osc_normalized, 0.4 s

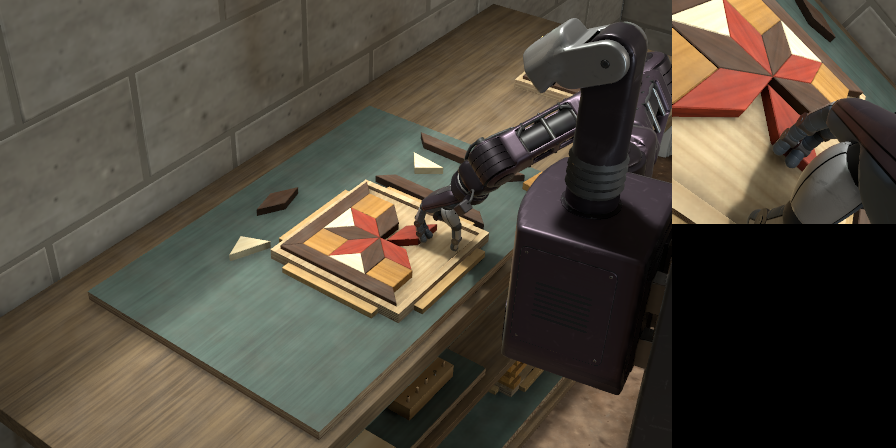R 363 -323 873, -8 2 -100, 98 -17 -8, 44, tips 13 10 105, 20 68 106, 5 65 105, -8 33 54, -18 32 49. Base. Camera -150 959 1924, 39 -70 -60, -88 -48 -1

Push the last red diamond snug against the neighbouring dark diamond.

[0.087, -0.015, 0.001, 0.000, 0.000, 0.000, -0.13, 0.000, 0.000, 0.000, 0.000, 0.000, 0.000, -0.001, 0.007, 0.002, 0.000, 0.000, 0.000, -0.002, 0.000, 0.006, 0.000, 0.000, 0.000]
